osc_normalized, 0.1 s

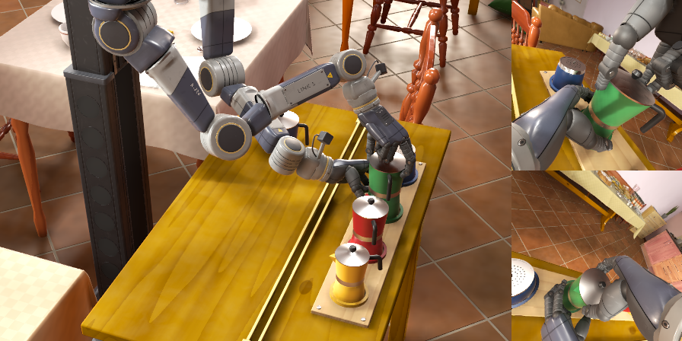R 586 -7 142, 0 -2 -100, 95 -30 0, 72, tips 16 5 124, 24 93 126, 6 93 125, -10 43 56, -22 42 51. L 584 -5 47, 82 -31 -48, -35 -94 0, 83, tips 14 2 124, 24 -96 126, 7 -95 126, -10 -42 59, -22 -40 54. Base. Camera 827 -1453 1159, -29 76 -59, 93 36 0

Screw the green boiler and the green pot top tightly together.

[-0.002, -0.003, 0.000, 0.003, 0.000, 0.328, -0.20, 0.000, 0.000, 0.000, 0.000, 0.000, 0.000, 0.000, 0.000, 0.000, 0.000, 0.000, 0.000, 0.000, 0.000, 0.000, 0.000, 0.000, 0.000, 0.000, 0.000, 0.000, -0.72, 0.000, 0.000, 0.000, 0.000, 0.000, 0.000, 0.000, 0.000, 0.000, 0.000, 0.000, 0.000, 0.000, 0.000, 0.000, 0.000, 0.000, 0.000]
